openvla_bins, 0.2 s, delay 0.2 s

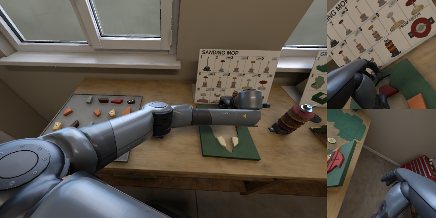R 707 26 191, -24 67 70, 85 49 -18, 96, tips 17 -13 122, 29 106 123, 6 107 125, -18 107 121. L 330 16 686, 1 66 75, 5 75 -66, 20, tips 17 -21 108, 26 -70 109, 6 -44 65, -13 -42 58. Base. Head 22 48. Camera 1340, 0 -67 -74

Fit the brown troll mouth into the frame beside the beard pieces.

128 128 128 128 128 128 255 128 128 128 128 128 128 128 128 128 128 128 128 92 117 127 127 119 117 63 128 128 128 128 128 128 128 128 130 128 128 129 128 128 128 128 128
